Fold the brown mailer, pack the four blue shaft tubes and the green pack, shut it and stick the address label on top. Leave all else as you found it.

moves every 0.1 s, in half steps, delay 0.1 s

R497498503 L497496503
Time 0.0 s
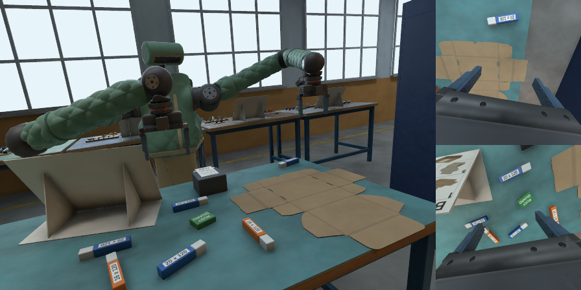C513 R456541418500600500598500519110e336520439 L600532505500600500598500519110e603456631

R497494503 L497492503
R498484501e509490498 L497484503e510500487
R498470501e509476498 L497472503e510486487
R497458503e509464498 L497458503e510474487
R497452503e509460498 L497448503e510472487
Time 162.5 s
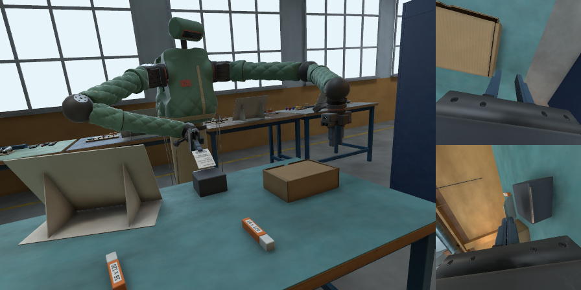C513 R472560501533531411489595529000e353499490 L610561475500600500593500537030e628480598

hold
R503498497
R534494488
R568492478e564500481
R589490473e580502478
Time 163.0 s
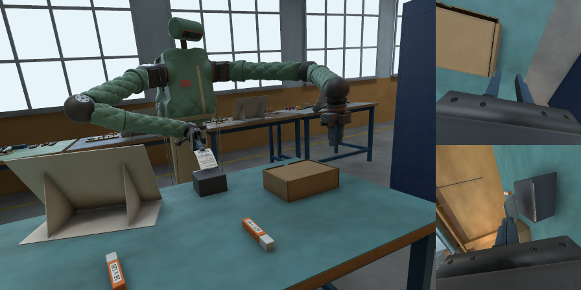C513 R479560498533531411489595529000e360499488 L610560475500600500593500537030e628480598

R589490473e577500481
R587490473500498500500e575500485
R587488473e574498486
R584492473e574498489
R588490472
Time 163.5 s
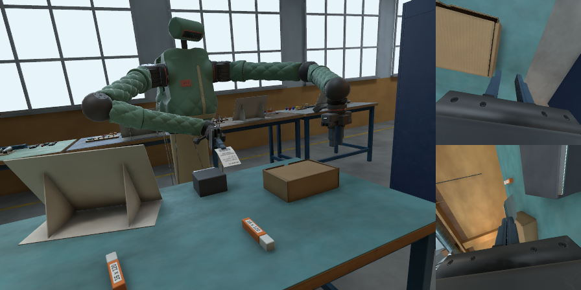C513 R501558491533531411489595529000e376499485 L610561474500600500593500537030e628480598

R588494472
R588496472e573506497
R584498473500498500500e571502499
R579498474e568502501
R578500475e567504502
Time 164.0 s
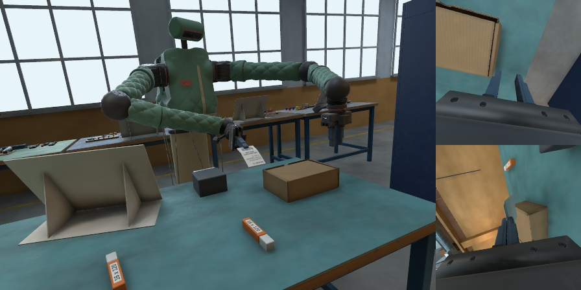C513 R524558483533531411489595529000e395499483 L610561474500600500593500537030e628479598

R578500475e566506505
R578502475e569508508
R578504475502498499500e567506510
R578504475
R578502475499498498500
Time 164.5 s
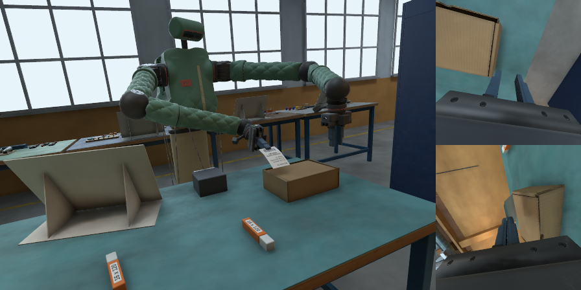C513 R546559475534531411489595529000e413500485 L610561475500600500593500537030e628479598

R578502475
R572504477e569508518
R543502486
R515498496
hold
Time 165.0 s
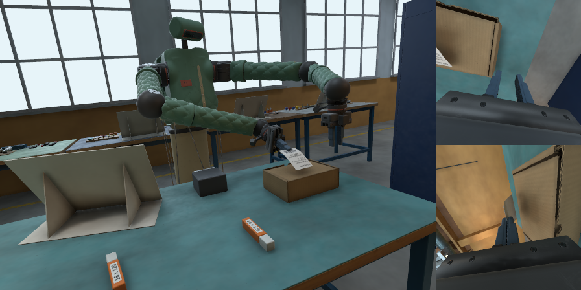C513 R563561470534531411489595528000e428501488 L610561474500600500593500537030e628479598

hold
hold
hold
R500512500
R501524494
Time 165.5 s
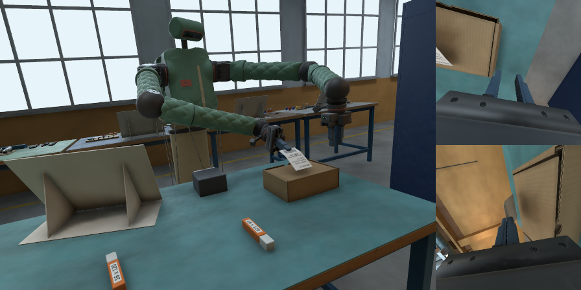C513 R563560470535531411489595528000e428501488 L610561475500600500593500537030e628479598

R497528497
R497526503
R495524507
R495522509e512516508
R493524511
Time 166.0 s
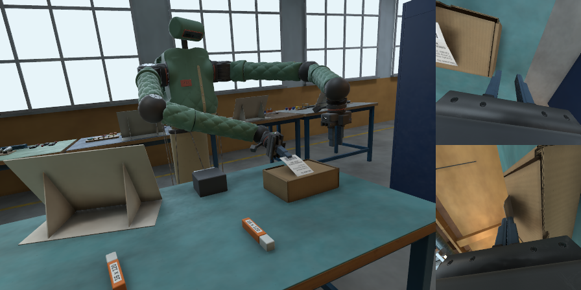C513 R562569470535531411489595528000e428506490 L610561475500600500593500537030e628479598

R495524512
R493522511
R494518508500498500514
R495508504500500500510
R496496501500500500500
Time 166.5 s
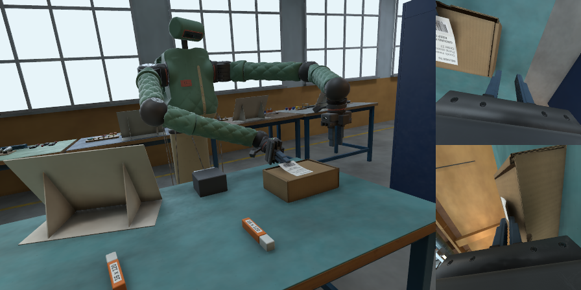C513 R562575472535531412488595528014e429509491 L610561475500600500593500537030e628479598

R498492501
hold
hold
R495496504
R488492520
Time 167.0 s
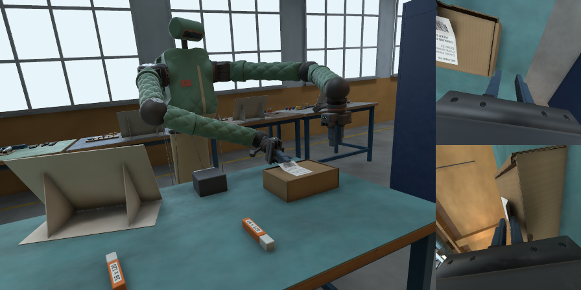C513 R562574472535531412488595529010e429509491 L610561475500600500593500537030e628479598

R482488538e501502502 L490498498
R479492551507500502500e501502502 L458504480
R479498551512500505500e500506503 L423510460
R478514549519500508500e495514504 L404514449
R480526542522500508500 L402516446
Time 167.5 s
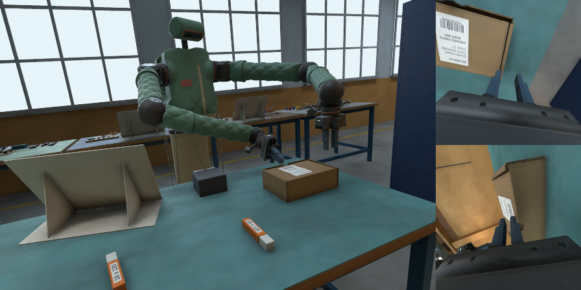C513 R558574482535537414486593534010e427509490 L600563469500600500593500537030e625480593

R489540524 L406516448
R498548504504500502500 L406514448e438522419
R502542493501500502500 L406516448e435520421
R505524488 L411522451e434524425
R501510492 L436538470
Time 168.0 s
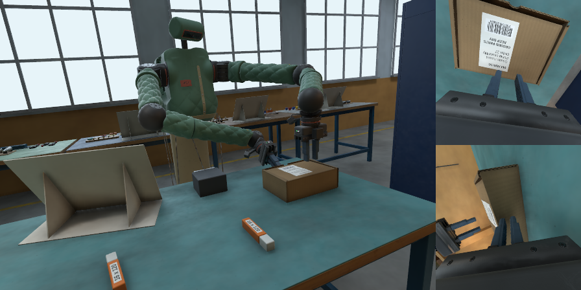C513 R557584485533545417483589542010e426515492 L575568455500600500593500537030e613484576

L471548487
L492544499
L498528504
L491512518
L484502531
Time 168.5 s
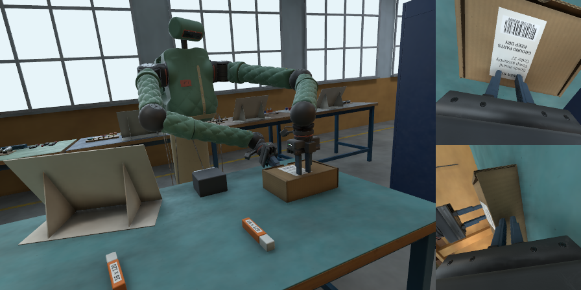C513 R557585484533545417483589542010e426515493 L570578452500600500593500537030e606490570

L482504541e506508511
L483504542e507506512
L482504541e505510509
L482504541e504512507
L480504539
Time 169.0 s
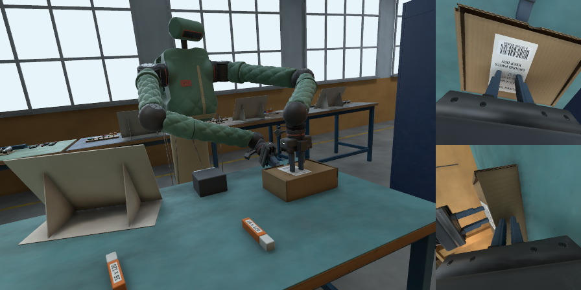C513 R557585484533545417483589542010e426515493 L566578461500600499593500537030e611490575

L482504541
L482504541
L482504541
L480504542
L483504540
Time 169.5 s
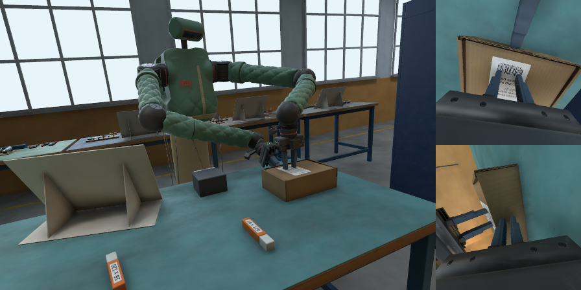C513 R557585484533545417483589542010e426515493 L562579471500600499593500537030e615490581

L489504524
L493504514
hold
hold
hold
R476478512504500502507 L498468504e497484490
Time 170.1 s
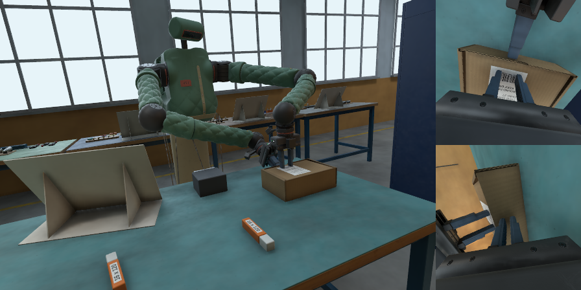C513 R557585484533545417483589542010e426515493 L560579475500600499593500537030e617490584

R451458525508500504519 L503434510501498502509
R431442523511500504500e444468476 L525416524500498500500
R425438515515500506514e434460474 L545428546500500500515
R420434503518502506500e426454473 L564440559
R417438496519502508513 L572450563500500500511
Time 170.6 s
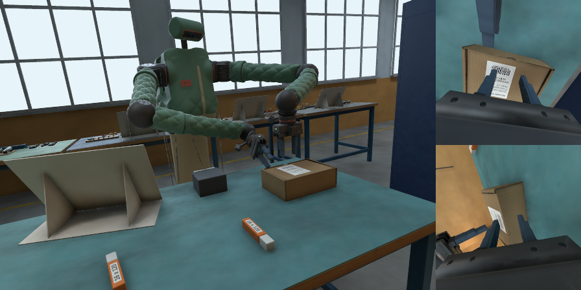C513 R544575488532553421480585549041e415509488 L566566480500600499593500537049e623483590

R416436489519500508500 L575452563
R416436489519500508513 L572454563503500500510
R414434490519500508500e416448486 L572454563e530478566
R416438492519500508513e420446491 L569454562502500499510e529476564
R414432490519500508500 L573450564e525480568
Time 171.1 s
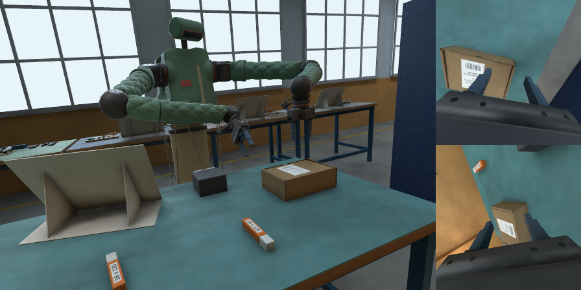C513 R523560486528567431475574563067e392496483 L585554496500600500593500537070e634476611

R421438492519500508500 L568456561500500500500e519488562
R451460497512500505500 L542472538e511490535
Le500500500
R496498498 L499498498
hold
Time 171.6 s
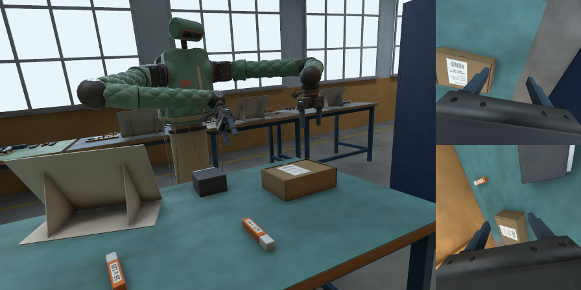C513 R508548485524576440471564571080e376486482 L598545508500600499593500537080e639472627

hold
R495496504
R494494505 L497492505
R494496505 L497492505
hold
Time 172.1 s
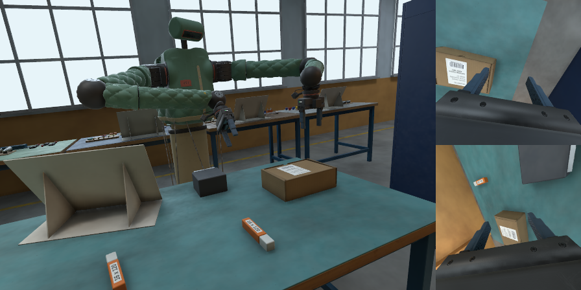C513 R508548485524577440471564571080e376486482 L599546507500600500593500537080e639472627

hold
R498498501
hold
hold
hold
